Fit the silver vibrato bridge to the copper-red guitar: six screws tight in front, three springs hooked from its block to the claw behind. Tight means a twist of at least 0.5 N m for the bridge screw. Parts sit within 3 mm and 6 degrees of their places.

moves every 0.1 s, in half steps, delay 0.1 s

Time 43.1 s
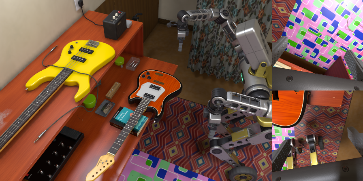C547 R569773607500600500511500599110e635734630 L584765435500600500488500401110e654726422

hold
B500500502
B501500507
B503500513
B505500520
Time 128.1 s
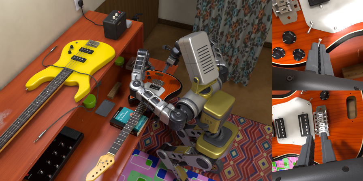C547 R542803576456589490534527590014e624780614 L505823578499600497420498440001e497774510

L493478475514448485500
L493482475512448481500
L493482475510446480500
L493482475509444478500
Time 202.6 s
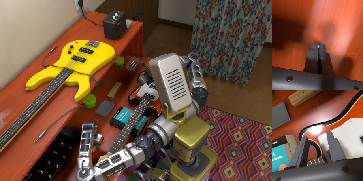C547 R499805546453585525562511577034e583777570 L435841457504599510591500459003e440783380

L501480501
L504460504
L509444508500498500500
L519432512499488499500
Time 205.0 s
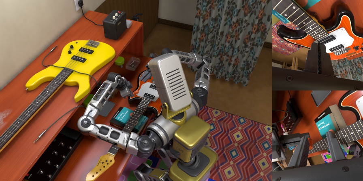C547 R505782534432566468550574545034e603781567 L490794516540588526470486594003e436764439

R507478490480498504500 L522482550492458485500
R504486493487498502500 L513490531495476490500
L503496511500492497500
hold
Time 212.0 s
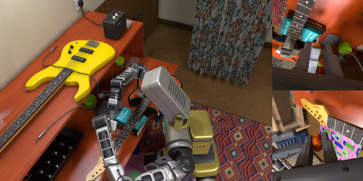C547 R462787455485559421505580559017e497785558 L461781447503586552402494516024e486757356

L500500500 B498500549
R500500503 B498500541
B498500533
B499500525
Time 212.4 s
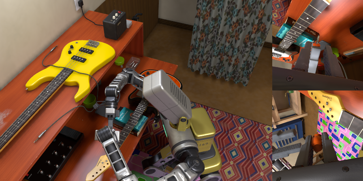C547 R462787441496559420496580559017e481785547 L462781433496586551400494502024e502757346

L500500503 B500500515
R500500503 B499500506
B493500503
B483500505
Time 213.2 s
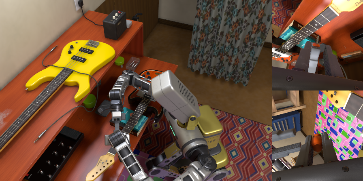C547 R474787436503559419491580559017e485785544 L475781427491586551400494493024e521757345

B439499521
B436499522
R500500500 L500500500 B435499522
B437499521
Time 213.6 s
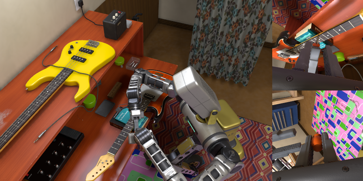C547 R497787438508559420488580558017e504785547 L498781429489586550401494488024e552757350

B441499520
B448499518
B456499515
R497500500 B465499511
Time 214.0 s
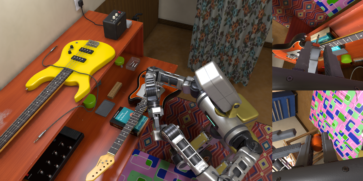C547 R526787442513559420483580557017e523785551 L528781434485586549402494481024e583757357

B476500508
B488500504
B499500497
B506500486
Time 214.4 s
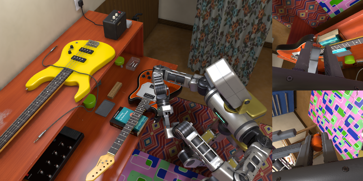C547 R537787444515559421482580557017e532785553 L539781436484586549403494478024e596757361

B510500473
L499500501 B514499459
R500500503 B518499448
Re503492506 B521499439
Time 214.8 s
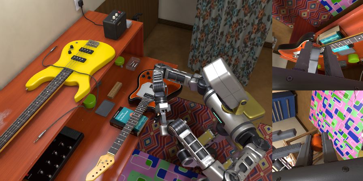C547 R531787450509559420486580558017e534785559 L533781442487586550401494486024e584757363

L499500501 B523499432
L500500503 B525498427
B526498426
B525498428
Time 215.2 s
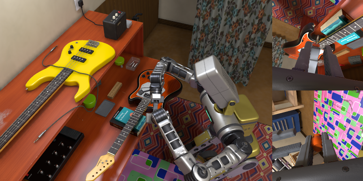C547 R520787467493559420498580559017e545784574 L519781459498586551400494506024e554757371

B523499432
B521499438
B519499447
B515499458
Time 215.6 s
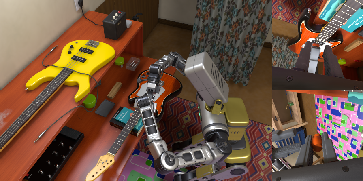C547 R511787487476559423511580558017e558784586 L509781479509586551404494527024e525757386

B510500471
L500500497 B505500485
R500500497
L500500497
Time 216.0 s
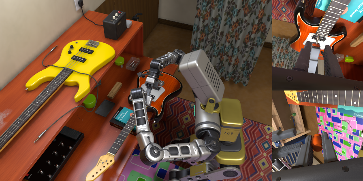C547 R509787496469559425516581557017e565784590 L506781489513586550407494536024e513757394

hold
hold
hold
R511506524510498498500 L488508484507502510540
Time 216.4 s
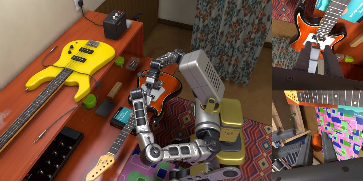C547 R509787496469559426516580557017e565784590 L506781488513586550407494536024e513757394

R521512552521498495500 L474518463514506521540
R532518578531496493500 L469526445522508529540
R540524599541492491500 L469532436528508534514
R543524610544488491500 L477534436528508534500
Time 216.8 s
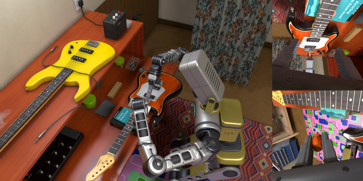C547 R514790509473572436517569571017e570782593 L501785479502580560411474537074e516763383

R541522611539486493500 L486536441527506530500
R538522606535486494500 L490540442528504531500
R538520600532486494500 L492544438531502534500
R540520602534486493500 L489548438530500536500
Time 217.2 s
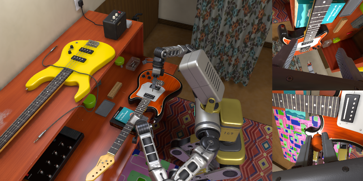C547 R523795533482588457512545588017e581779596 L498794466486563576423445532074e528775362

R544520609536484493500 L485548445527496538500
R546522613538484491500 L477548451522492542500
R548522610538484489500 L470548456517488543500
R542522596532484489500 L464546462513484545500
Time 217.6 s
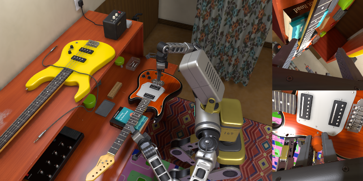C547 R532799556490597480503520598017e593778598 L494804454467541585443420517074e548783347

R534522575526486489500 L460542466509484544500
R520522543515490492500 L469532477504488534500
R505522515507490498500 L478522485502492524500
R499522501501490501500 L481516491502492518500
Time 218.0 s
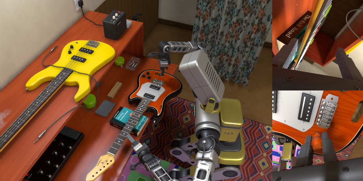C547 R538804569498600495494505600017e601777598 L487813448449524583467406507074e555786344

R499522499500492500500 L481516491502492518500
R500524497500492500500 L475520485501490523500
R499526499500490500500 L473520486500488524500
R500524500501490501500 L471520487500488524500
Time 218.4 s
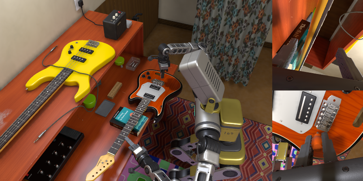C547 R538809569498600495488505599017e602777598 L483816446443516580479402505074e558798345

R499524499501492501500 L470522486498488526500
R500524497500492500500 L470522486498488526500
R500518500500494500500 L477520490499490521500
R500508500499496501500 L488510495
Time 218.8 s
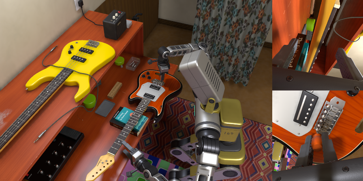C547 R538814569498600495480504598017e604777598 L476821443433504574500400505074e563813350

L497502497500498503500
R500500500500500500500 L500500500
hold
hold
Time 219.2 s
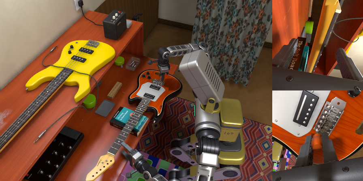C547 R538815569497600495480504598017e604777598 L475822442432502573503400505074e565817352

L492500509
L481502518
L476502527
L474502528500502500500
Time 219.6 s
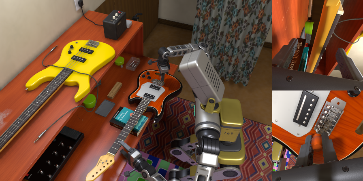C547 R538815569497600495480504598017e604777598 L473822445432502573503400505074e562818354

L476502527
L478500524
L485500519
L489500512e494516516
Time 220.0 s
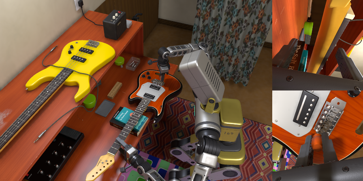C547 R538815569497600495480504598017e604777598 L468822451433502574503400505074e555821358

Le500514511
L499500501
hold
hold
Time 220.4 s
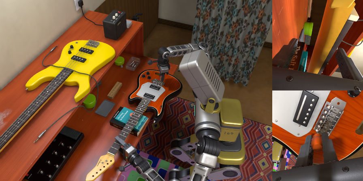C547 R538815569497600495480504598017e604777598 L467822452433502574503400505074e555823360

L500500500500498500460
L501502499501498501460
L501502499501500501460
L499500499500500500464
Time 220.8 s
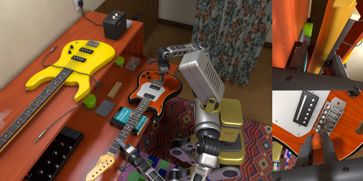C547 R538815569497600495480504598017e604777598 L467822452432501573504400504026e555824361

hold
hold
hold
R501506499500498500500
R503510497500496500500
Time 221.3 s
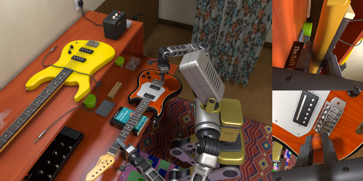C547 R538815569497600495479504598017e604777598 L467821452432501573503400505022e555824361

R500510497500496500500
R499508499500506500500
R499506499500548497500
R500504500498594496500
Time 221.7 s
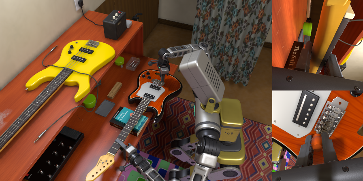C547 R538817568497600495484505599017e605777598 L467821452432501573503400505022e555824361

R499504499497616494500
R499504499498622493500
R499504499498622493500
R499504499498622493500
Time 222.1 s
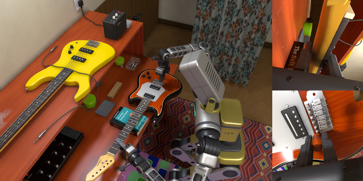C547 R538817568497600495563506578017e605777598 L467821452432501573503400505022e555824361

R499504501498622493500
R499504501498622493500
R499504501498624493500
R499504501497624492500
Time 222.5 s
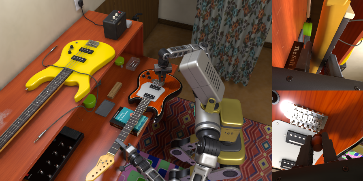C547 R538817568497600495600503500017e605777598 L467821452432501573503400505022e555824361

R499504501497622492500
R499504501498622490500
R500504503498622490500
R500504503497622492500
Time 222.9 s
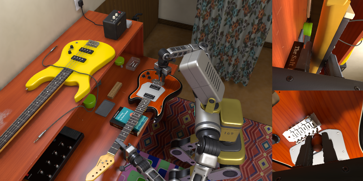C547 R538817568496600495562498422017e605777598 L467821452432502573503400505022e555824361

R501504501497622492500
R501504501497622492500
R501502501495622490500
R501502501495624490500
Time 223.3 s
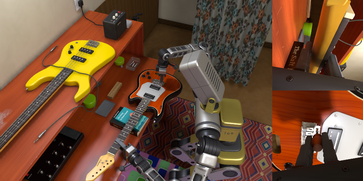C547 R537817568496600495478494403017e605776598 L467821452432501573503400505022e555824361

R501502501495622490500
R501502501497620492500
R501502501497622492500
R501502501497622492500
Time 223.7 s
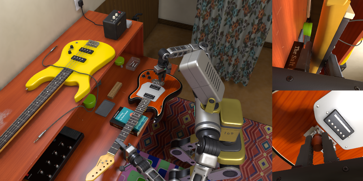C547 R538818568497600495410495457017e605776598 L467821452432501573503400505022e555824361

R501502501497622492500
R501502501497622492500
R501502499497622492500
R501502499497614492500
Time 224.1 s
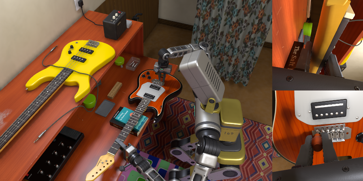C547 R538818568496600495410499543017e605776598 L467821452432501573503400505022e555824361

R500502500497572494500
R500502500498528496500
R500502500500508497500
hold
